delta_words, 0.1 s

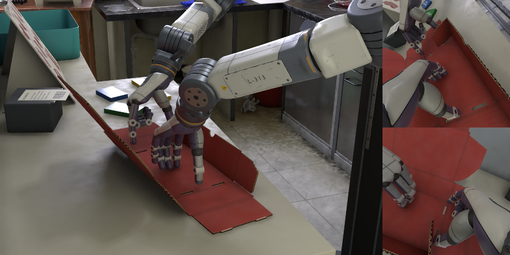R -86 495 1123, 20 91 -37, -88 0 -47, 56, tips 13 -1 124, 14 96 125, 6 43 74, -10 40 66, -21 39 59. L -13 509 981, 4 100 -9, 51 -10 -85, 82, tips 15 2 125, 21 -95 125, 4 -95 125, -13 -96 121, -28 -97 106. Base. Camera 1311, 0 39 92, 100 0 0

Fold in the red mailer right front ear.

R right 27 down 4 near 30 tipaway 2 ccw 1 tipleft 1 close 1t503500500i500500500m500500500r500500499l500500500 L right 3 down 13 near 1 tipnear 2 tipright 2 open 8t500500500i500500500m498484500r500500500l500500500 B500500500
